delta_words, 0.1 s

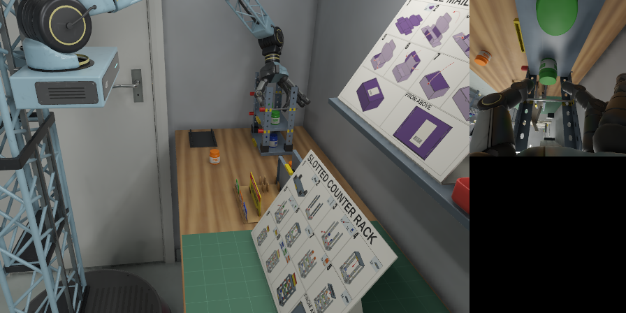R 178 522 1472, 9 86 -51, 98 1 18, 54, tips 0 -39 176, 30 124 157, 0 37 178, -30 124 158. Base. Camera 1509, 1 45 89, 100 -3 0

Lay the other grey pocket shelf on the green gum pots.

R up 56 tipaway 0i500501499m500500500r500500500 B500500500
